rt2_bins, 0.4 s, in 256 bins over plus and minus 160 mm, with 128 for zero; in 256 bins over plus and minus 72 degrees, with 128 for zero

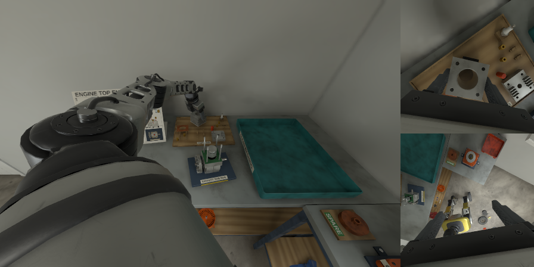R 347 -208 541, 0 0 -100, 0 -100 0, 110. L 499 628 80, 31 5 -95, 12 -99 -1, 74. Base. Head 53 42. Camera 91 67 553, 45 59 -67, 80 -60 0

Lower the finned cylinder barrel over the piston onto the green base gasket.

0 128 128 128 128 128 128 0 118 109 184 131 139 83 104 128 128 128 128 128
